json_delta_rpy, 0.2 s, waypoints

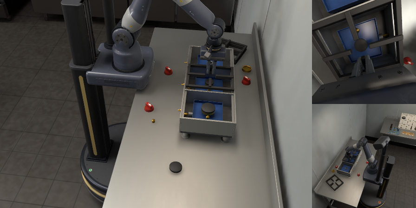R 467 -58 144, 0 0 -100, -100 -1 0, 12. Base. Camera 410 -1354 1095, -11 73 -67, 99 15 0

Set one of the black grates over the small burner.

{"arm": {"position": {"x": -1.0, "y": 0.0, "z": -8.6}, "rotation": {"roll": -0.6, "pitch": 0.0, "yaw": 0.0}, "grip": 0.00}, "base": {"forward": -0.2, "left": 0.0, "turn_left": 0.0}}
